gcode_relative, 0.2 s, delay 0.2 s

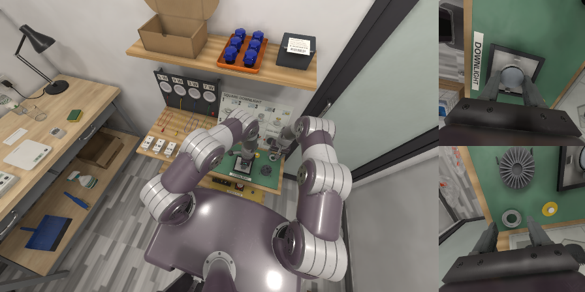R 531 -157 920, 1 0 -100, -1 100 0, 62. L 435 3 888, 2 0 -100, 100 9 2, 46. Base. Camera 9 20 1763, 49 16 -86, 31 -95 0

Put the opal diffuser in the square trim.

T2 G91 G1 X-0.1 Y-0.6 Z0.1 A0.0 B0.0 C0.0 S61.5
